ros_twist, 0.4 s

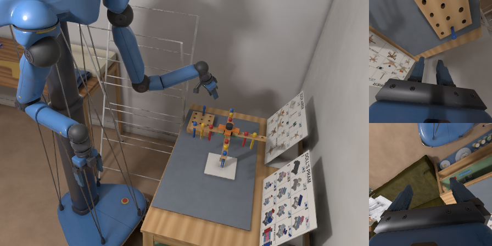R 225 -236 973, 14 -2 -99, 14 99 0, 94. L 447 553 1025, 25 41 -87, -85 52 0, 33. Base. Camera 927 -877 2004, -32 71 -63, 88 46 7

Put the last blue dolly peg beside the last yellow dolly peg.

right_twist: {linear: {x: 0.000, y: 0.000, z: 0.000}, angular: {x: 0.00, y: 0.00, z: 0.00}}
right_gripper: {position: 0.094}
left_twist: {linear: {x: -0.122, y: 0.090, z: -0.088}, angular: {x: 0.07, y: -0.04, z: 0.00}}
left_gripper: {position: 0.033}
cmd_vel: {linear: {x: 0.000, y: 0.000}, angular: {z: 0.000}}
